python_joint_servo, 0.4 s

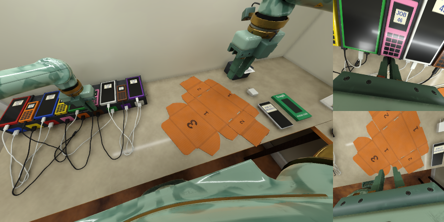R joints 140 70 -110 121 150 -120 91, 407 -327 1033, 0 0 -100, 0 -100 0, 25. L joints 103 39 -107 86 117 -88 73, 568 235 837, 2 0 -100, 0 -100 0, 8. Torso joints 246. Base. Camera 173 -20 1268, 54 -16 -83, -28 -96 0
right.servo_j([2.436, 1.227, -1.921, 2.116, 2.613, -2.097, 1.586])
right.gripper.move(0.025)
left.servo_j([1.800, 0.685, -1.859, 1.507, 2.044, -1.529, 1.266])
left.gripper.move(0.008)
torso.move(0.246)
base.move(0.000, 0.000, 0.000)

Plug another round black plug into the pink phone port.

right.servo_j([2.431, 1.223, -1.921, 2.108, 2.610, -2.094, 1.580])
left.servo_j([1.794, 0.670, -1.851, 1.471, 2.038, -1.523, 1.245])
left.gripper.move(0.000)
